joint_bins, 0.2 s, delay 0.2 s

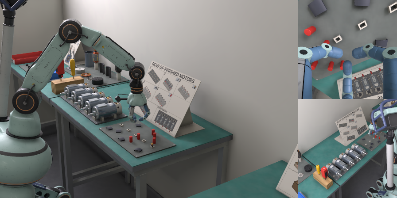R joints 28 19 101 7 51 -62, 411 -226 876, -1 1 -100, 87 50 -1, 20, tips 0 -18 133, 15 9 132, -15 9 133. Torso joints 165. Base. Camera -571 -1835 1722, 51 78 -36, 84 -55 0

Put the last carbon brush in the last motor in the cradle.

144 141 111 132 134 110 35 128 128 128 128 128 128 128 128 128 128 128 128 128
